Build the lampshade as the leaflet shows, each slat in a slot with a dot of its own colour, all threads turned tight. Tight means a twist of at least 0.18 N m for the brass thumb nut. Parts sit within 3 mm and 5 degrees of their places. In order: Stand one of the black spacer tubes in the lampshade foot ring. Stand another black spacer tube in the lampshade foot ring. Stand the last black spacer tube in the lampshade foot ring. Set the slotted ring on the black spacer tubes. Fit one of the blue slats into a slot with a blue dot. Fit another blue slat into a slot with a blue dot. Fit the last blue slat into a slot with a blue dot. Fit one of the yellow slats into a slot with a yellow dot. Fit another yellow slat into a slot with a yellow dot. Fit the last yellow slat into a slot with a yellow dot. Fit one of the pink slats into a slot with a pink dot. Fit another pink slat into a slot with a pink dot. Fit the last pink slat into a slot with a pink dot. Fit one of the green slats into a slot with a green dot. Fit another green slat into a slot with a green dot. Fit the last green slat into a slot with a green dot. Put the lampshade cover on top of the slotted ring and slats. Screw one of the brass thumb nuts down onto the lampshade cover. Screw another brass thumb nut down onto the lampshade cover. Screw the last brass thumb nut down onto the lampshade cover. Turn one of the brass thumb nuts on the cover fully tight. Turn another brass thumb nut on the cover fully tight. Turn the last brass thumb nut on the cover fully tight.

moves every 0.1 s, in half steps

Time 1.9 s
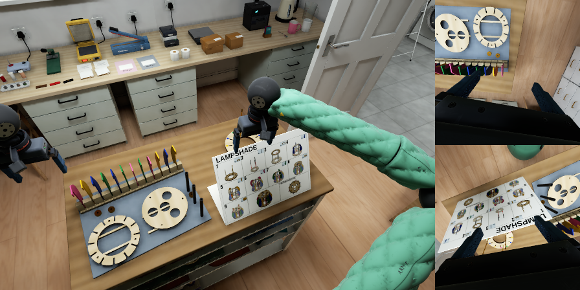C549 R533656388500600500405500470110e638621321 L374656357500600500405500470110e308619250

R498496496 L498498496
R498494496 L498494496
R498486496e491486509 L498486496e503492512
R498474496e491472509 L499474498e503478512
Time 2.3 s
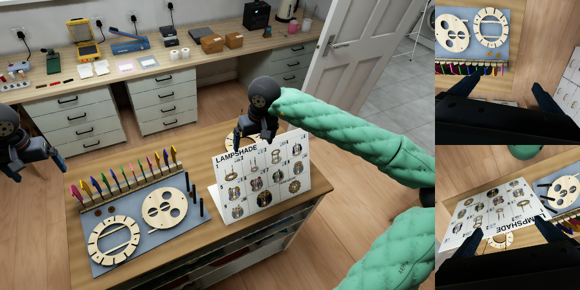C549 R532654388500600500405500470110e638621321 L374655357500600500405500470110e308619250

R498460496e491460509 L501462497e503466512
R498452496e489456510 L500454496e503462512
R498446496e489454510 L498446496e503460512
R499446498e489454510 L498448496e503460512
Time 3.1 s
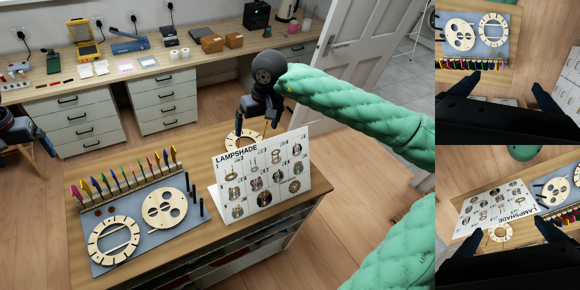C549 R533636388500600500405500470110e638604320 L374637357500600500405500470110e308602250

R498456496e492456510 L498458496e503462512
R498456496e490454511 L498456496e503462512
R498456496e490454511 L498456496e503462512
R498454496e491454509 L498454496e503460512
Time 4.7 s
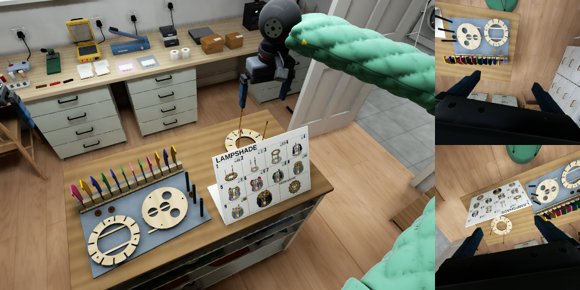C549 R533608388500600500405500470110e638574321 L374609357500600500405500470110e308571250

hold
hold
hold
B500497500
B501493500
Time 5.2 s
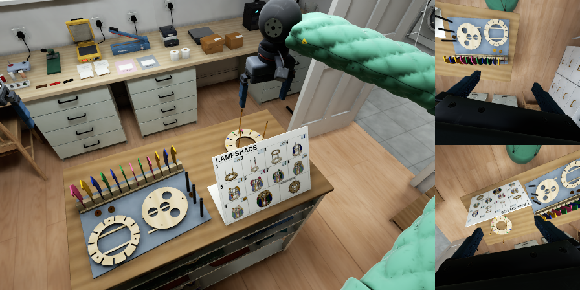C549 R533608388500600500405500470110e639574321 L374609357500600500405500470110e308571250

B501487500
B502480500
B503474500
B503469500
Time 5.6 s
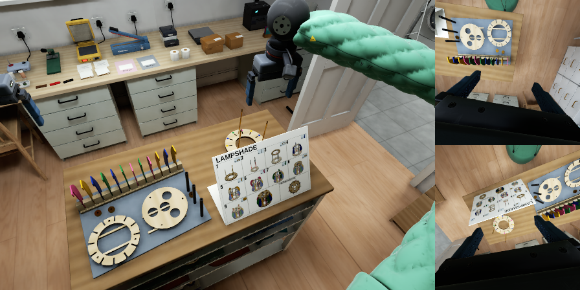C549 R539607391500600500405500470110e645574324 L380609360500600500405500470110e315571253

B504464500
B504458500
B505454500
B505451500
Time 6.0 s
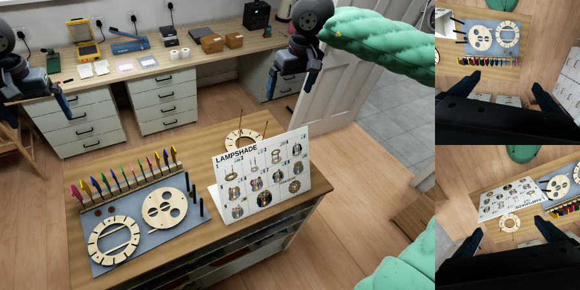C549 R554608398500600500405500470110e660574330 L396609366500600500405500470110e330571259

B505447500
B505443500
B506440501
B507439500
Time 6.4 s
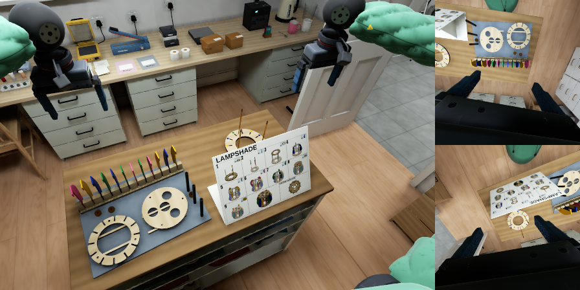C549 R572607405500600500405500470110e681574340 L414609374500600500405500470110e351571268

B506439500
B506439500
B506439500
B506439500
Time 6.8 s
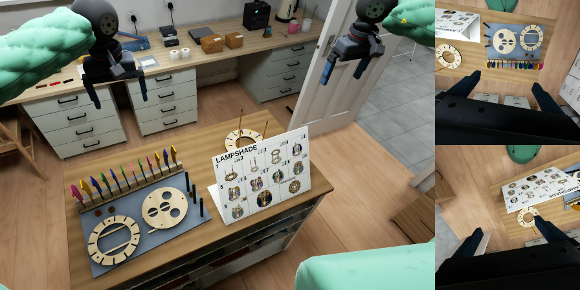C549 R599608417500600500405500469110e704574350 L440608386500600500405500469110e374571278

B506440500
B506442500
B506444500
B506447500
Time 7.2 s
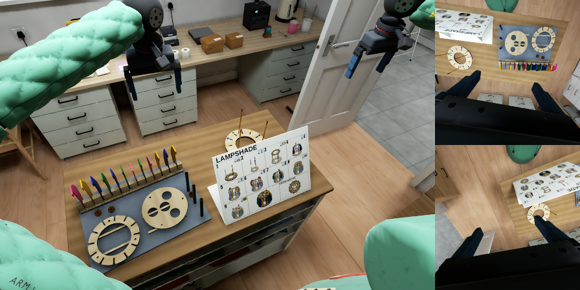C549 R621608427500600500405500469110e726574359 L462609395500600500405500469110e397571288

B505452500
B504456500
B504460500
B503466500
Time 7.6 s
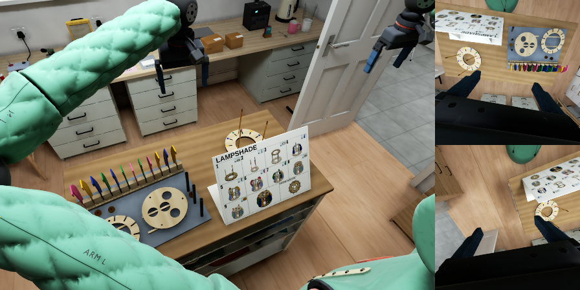C549 R638608434500600500405500469110e743573367 L479609403500600500405500469110e413571295

B503472500
B502477500
B502482500
B501489500
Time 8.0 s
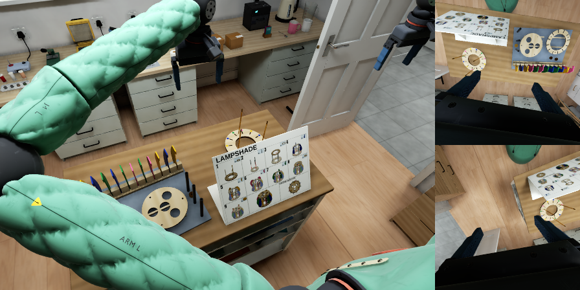C549 R647608438500600500405500469110e752573371 L489609407500600500405500469110e423571299

B501495500
hold
hold
hold
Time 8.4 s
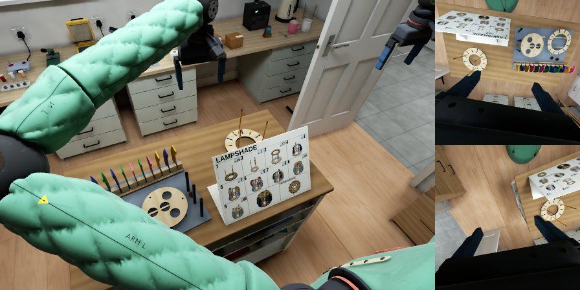C549 R648607438500600500405500469110e754573372 L489609407500600500405500469110e424571299

hold
hold
R501498497 L501498497
hold
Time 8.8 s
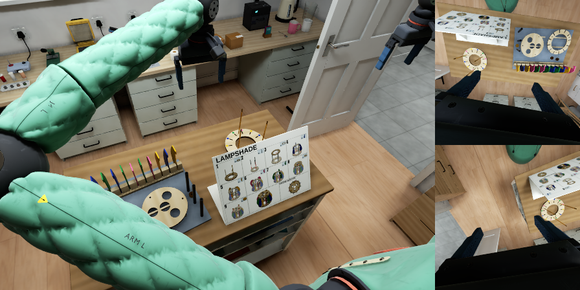C549 R648608439500600500405500469110e754574371 L490609407500600500405500469110e424571300

hold
hold
hold
hold
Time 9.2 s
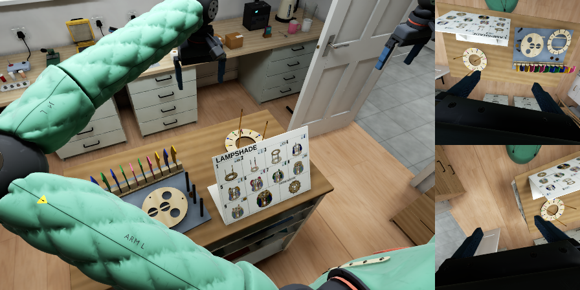C549 R648608439500600500405500469110e754574371 L489609407500600500405500469110e424571300

L499494494
hold
hold
L498498496
hold
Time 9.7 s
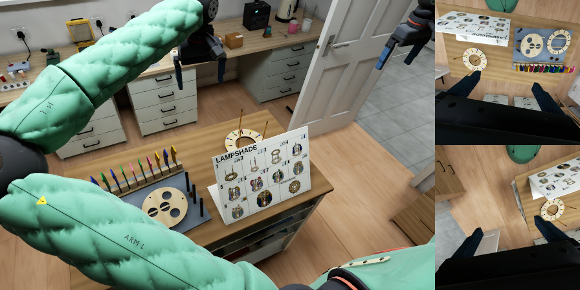C549 R648608439500600500405500469110e754574371 L489608407500600500405500469110e424571299

hold
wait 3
L494516492500500500495
L490540487500500500485
L484572483
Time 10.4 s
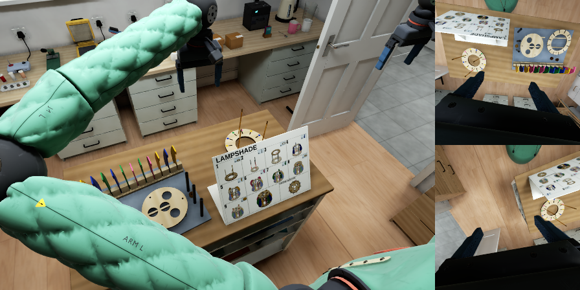C549 R648608439500600500405500469110e754574371 L488612406500600500405500469095e422573298

L479594479500500500488e479544492
L476610476e477548489
L475616474500500500488e477552489
L477616473e477556489
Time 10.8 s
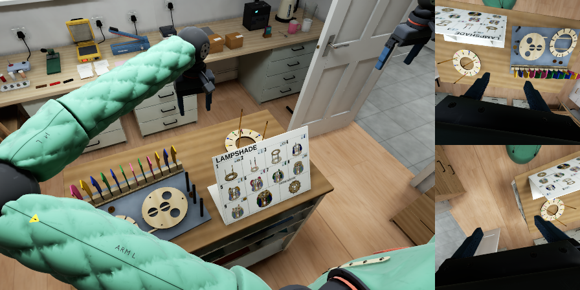C549 R648608439500600500405500469110e754574371 L484634402500600500405500469071e417583294

L477618473500500500488e480554490
L478620475e482552491
L476616476502500499488e485550491
L478618475e485552491
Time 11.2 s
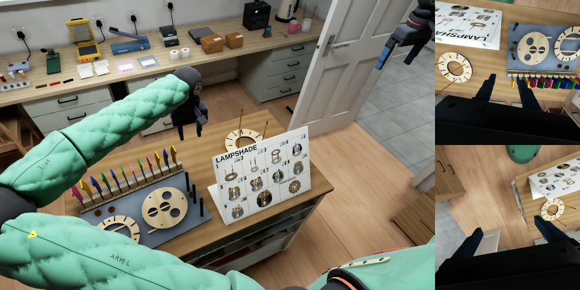C549 R648608439500600500405500469110e754574371 L479659397500600500405500469047e413594290

L478616475500500500489e487550495
L478618475e489550501
L479612479e492544502
L487594486e495536509
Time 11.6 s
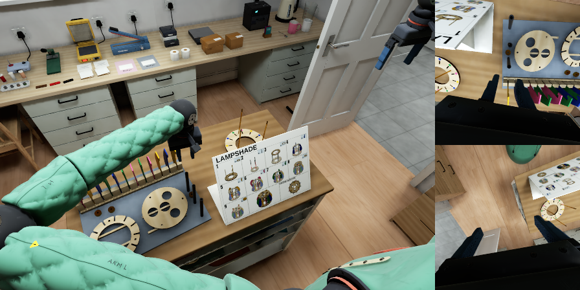C549 R648608438500600500405500469110e754573372 L475683393500600499405500469036e410603287

L496574491e499530516
L500548496e503516521
L501530497
hold
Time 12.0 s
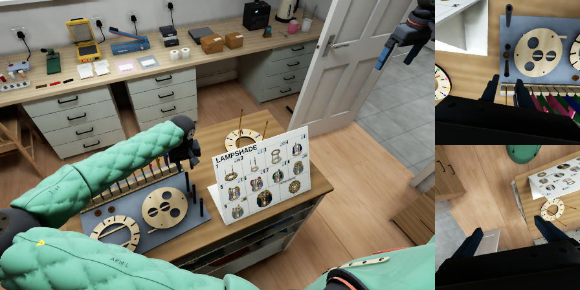C549 R648608439500600500405500469110e754574372 L474696392500600499405500469036e410607288

L501500497
hold
hold
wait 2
L500498500
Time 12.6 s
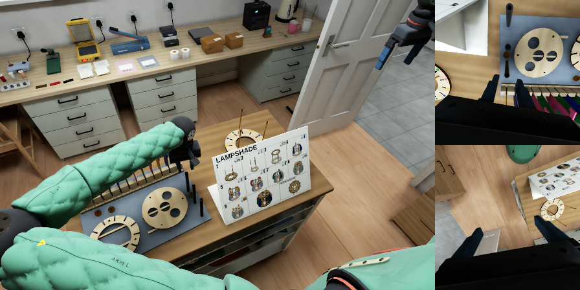C549 R648608438500600500405500469110e754574372 L474696392500600500405500469036e410608288

L503496501
L502496499
hold
hold
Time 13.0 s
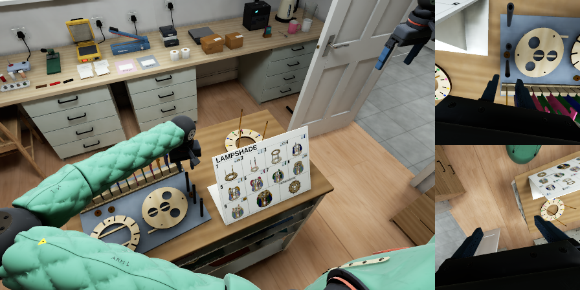C549 R648608438500600500405500469110e754574371 L474696392500600499405500469036e410607288

hold
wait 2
L499512498
L500528496500500500496
L500542496
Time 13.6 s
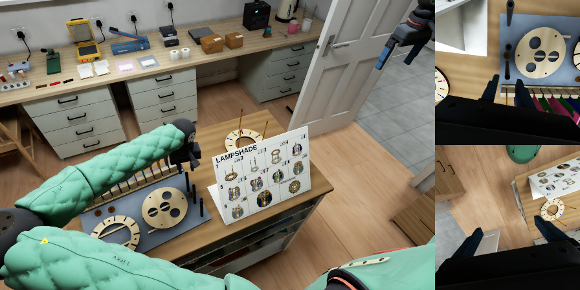C549 R648608439500600500405500469110e754574372 L474700392500600499405499469032e410609289

L499546498502500499492
L499548498
L500542496e507512525
L502530495500500500500e507506525
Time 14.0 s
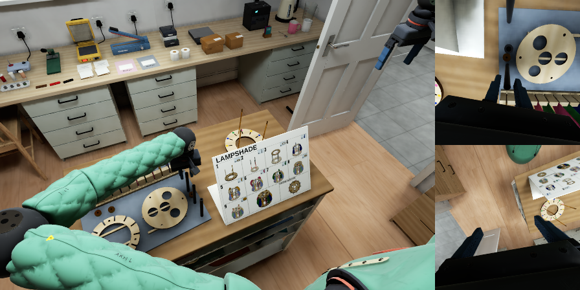C549 R648608439500600500405500469110e754574371 L474710392500600500405500469028e410612291

L501518497
L501508497
L499502498500500500497
hold
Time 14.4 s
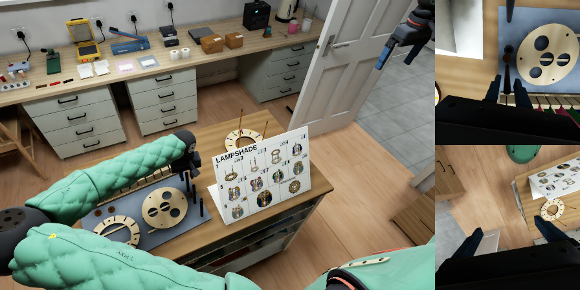C549 R648608438500600500405500469110e754574371 L474711392500600499405500469025e410613292

L499496498500500500481
hold
hold
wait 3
L501478497
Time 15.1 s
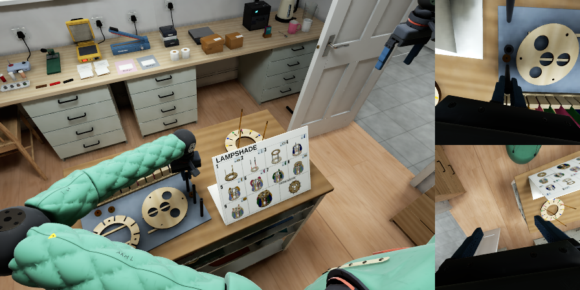C549 R648608439500600500405500469110e754574371 L474711392500600499405500469012e410613292

L501454497
L499420498
L501400497e500470491
L499386498e503460492
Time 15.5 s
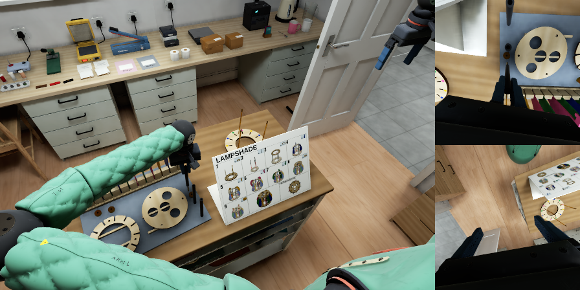C549 R648608439500600500405500469110e754574371 L474697392500600500405500469012e410609288

L501382497e503460492
L501380497e507460497
L505384502e509460505
L520394515e514460526
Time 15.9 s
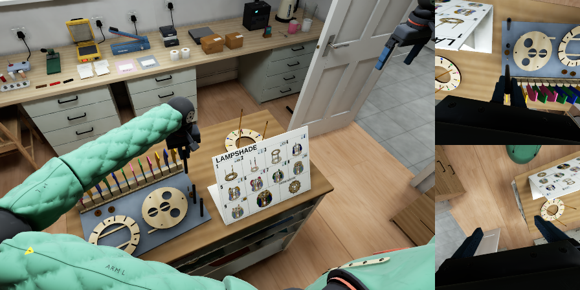C549 R648608438500600500405500469110e754574372 L474674392500600500405500469012e410600284

L543406531e523454555
L573442552
L591476568
L601498577e552476628
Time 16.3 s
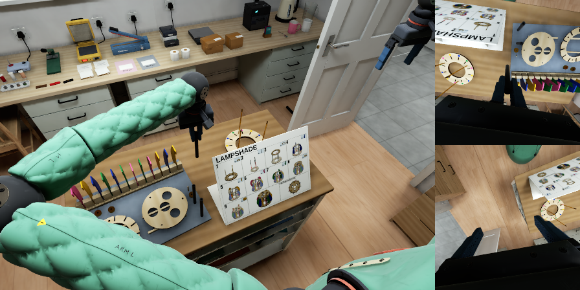C549 R648608438500600500405500469110e754574372 L487661402500600499405500469012e416592299

L602502574e557478623
L604502573e562482621
L602502572e566490619
L599504571e571496615
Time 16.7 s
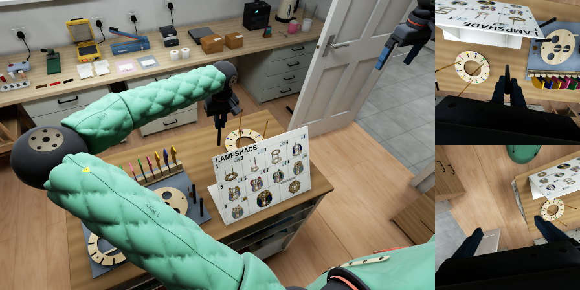C549 R648608439500600500405500469110e754574371 L508662418500600499405499469012e428587322

L597504572e575498611
L600504573e582502610
L600504573e586504606
L598504574e587508598
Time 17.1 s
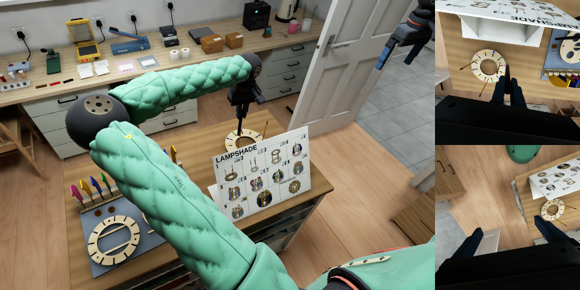C549 R648608439500600500405500469110e754573371 L529664434500600499405499469012e444586343

L598502574e589512593
L596502570e595516591
L595504568e597518585
L581502562e589520573
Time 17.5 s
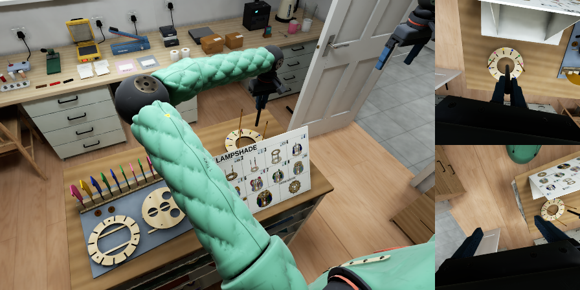C549 R648608439500600500405500469110e754573371 L549665449500600499405499469012e462587360

L567500550e579518561
L544500533
L529498520
hold
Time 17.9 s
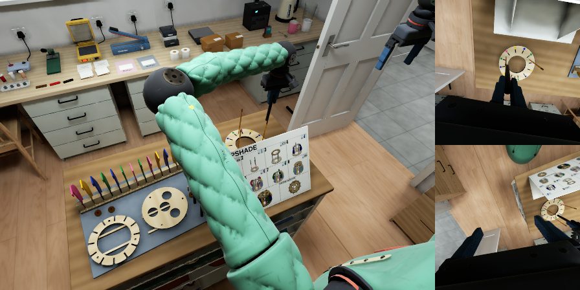C549 R648608439500600500405500469110e753573372 L561666458500600499405500469012e473588368

L502496499502500499500
hold
hold
hold
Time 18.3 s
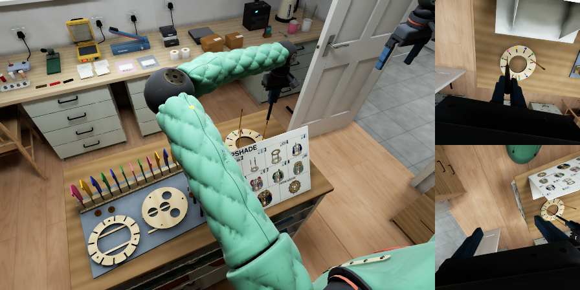C549 R648608438500600500405500469110e753573371 L561665458500600500405500469012e473588368

hold
hold
hold
hold
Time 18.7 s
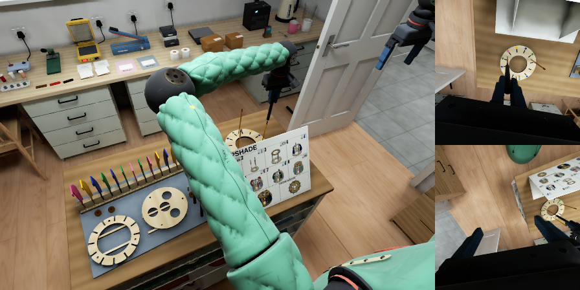C549 R648608439500600500405500469110e754573371 L561666458500600500405500469012e473588368

hold
hold
L497496497
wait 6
L500502496
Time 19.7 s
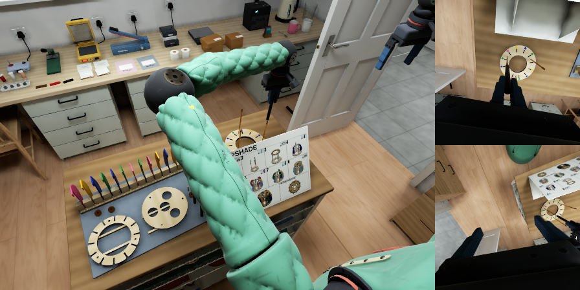C549 R648608439500600500405500469110e753573371 L561665458500600500405500469012e473588368

L501508493
L502514495
L500514496
L500514496
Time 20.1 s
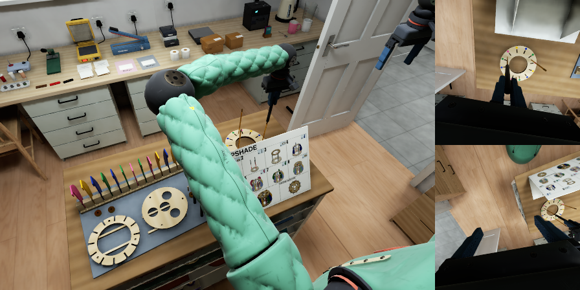C549 R648608439500600500405500469110e753573371 L561668458500600500405500469012e473590368

L498516496
L498528496
L498542496e515530517
L498560496e516536519
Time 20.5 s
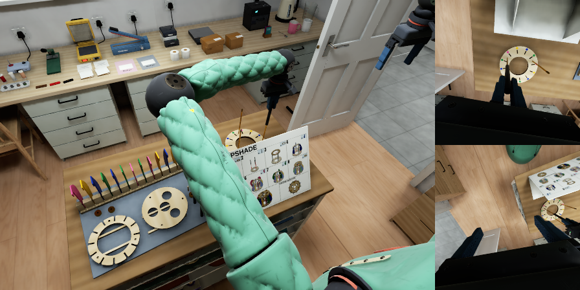C549 R648608439500600500405500469110e753573371 L561675458500600500405500469012e473593369

L499572498e514546520
L498580496e515554522
L498580496e514554520
L498576496e516556521
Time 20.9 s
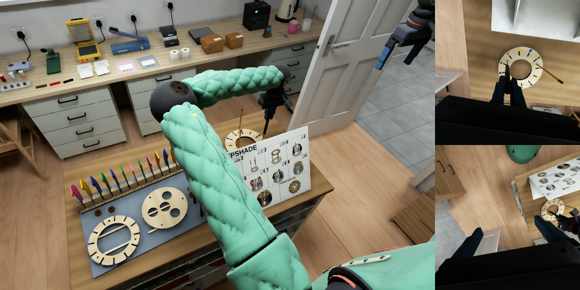C549 R648608439500600500405500469110e753573371 L561691458500600500405500469012e474600372

L498574496e516554519
L498574496e517552518
L498566496
L499546498
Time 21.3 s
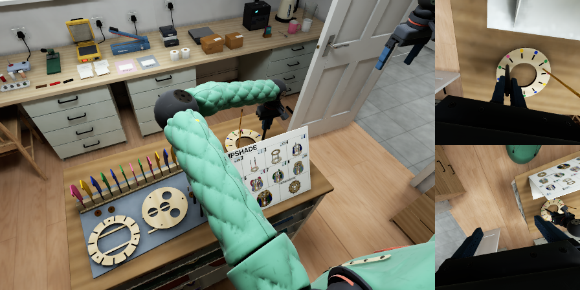C549 R648608439500600500405500469110e754573371 L561706458500600500405500469012e475608374

L499528498
hold
L500502496
hold
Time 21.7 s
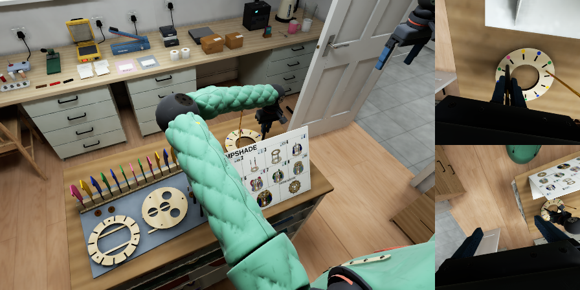C549 R648608439500600500405500469110e754573371 L561710458500600500405500469012e475611374

hold
hold
hold
L498498496500500500518
hold
